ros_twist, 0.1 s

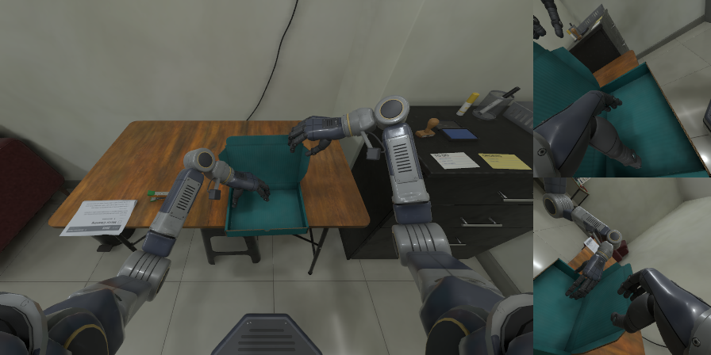R 561 -104 259, 26 37 -89, 2 92 38, 36, tips 15 21 124, 21 72 126, 4 73 125, -12 73 121, -27 75 109. L 506 55 72, -4 -8 -100, -23 97 -7, 96, tips 15 12 123, 21 -104 125, 4 -106 126, -13 -106 122, -28 -102 104. Base. Head 0 48. Camera 113 0 638, 67 0 -75, 0 -100 0

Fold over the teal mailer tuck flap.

right_twist: {linear: {x: 0.027, y: 0.033, z: 0.021}, angular: {x: 0.52, y: 0.43, z: -0.21}}
right_gripper: {position: 0.036}
right_thumb: {thumb_x: 0.000, thumb_y: 0.000, thumb_z: 0.000}
right_index: {index_x: 0.000, index_y: 0.000, index_z: 0.000}
right_middle: {middle_x: 0.000, middle_y: 0.000, middle_z: 0.000}
right_ring: {ring_x: 0.000, ring_y: 0.000, ring_z: 0.000}
right_little: {little_x: 0.000, little_y: 0.000, little_z: 0.000}
left_twist: {linear: {x: 0.026, y: -0.012, z: -0.092}, angular: {x: 0.00, y: 0.00, z: 0.00}}
left_gripper: {position: 0.096}
left_thumb: {thumb_x: 0.000, thumb_y: 0.000, thumb_z: 0.000}
left_index: {index_x: 0.000, index_y: 0.000, index_z: 0.000}
left_middle: {middle_x: 0.000, middle_y: 0.000, middle_z: 0.000}
left_ring: {ring_x: 0.000, ring_y: 0.000, ring_z: 0.000}
left_little: {little_x: 0.000, little_y: 0.000, little_z: 0.000}
cmd_vel: {linear: {x: 0.000, y: 0.000}, angular: {z: 0.00}}
head: {pan: 0.00, tilt: 0.00}
